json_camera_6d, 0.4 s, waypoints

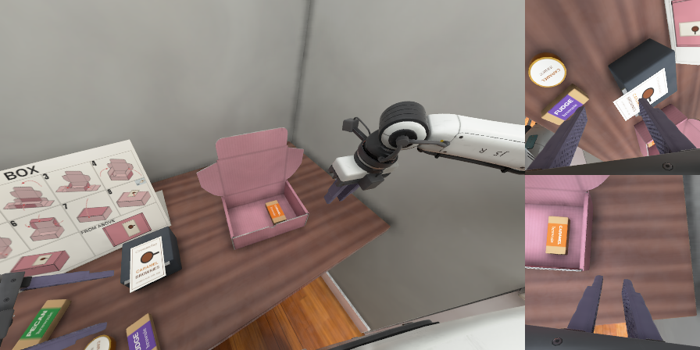R 207 63 502, -8 56 83, 97 -16 20, 30. L -325 251 351, 40 32 86, -20 -88 42, 79. Base. Head -13 43. Camera 541, 0 -73 -68
{"right": {"position": [0.207, 0.063, 0.502], "rotation": [-0.244, -0.817, 0.523, 0.966, -0.158, 0.205], "gripper": 0.030}, "left": {"position": [-0.325, 0.251, 0.351], "rotation": [-0.893, 0.342, 0.293, -0.199, -0.883, 0.424], "gripper": 0.079}, "base": [0.000, 0.000, 0.000], "head": [-0.226, 0.751]}

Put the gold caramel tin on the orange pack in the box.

{"right": {"position": [0.207, 0.064, 0.502], "rotation": [-0.245, -0.816, 0.523, 0.966, -0.159, 0.204], "gripper": 0.030}, "left": {"position": [-0.348, 0.313, 0.329], "rotation": [-0.646, 0.757, 0.092, -0.637, -0.602, 0.481], "gripper": 0.079}, "base": [0.000, 0.000, 0.001], "head": [-0.225, 0.751]}
